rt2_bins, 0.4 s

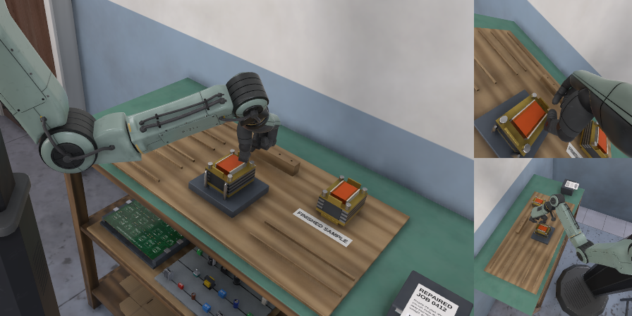R 213 -545 114, 0 0 -100, 84 -55 1, 5, tips 22 39 129, 24 74 131, 8 52 89, -14 48 79. Base. Camera -632 -324 744, 79 -18 -59, -16 -98 9

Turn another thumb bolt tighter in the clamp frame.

0 121 123 111 128 128 149 243 128 128 128 128 128 128 128 128 128 128 128 128 128 128 128
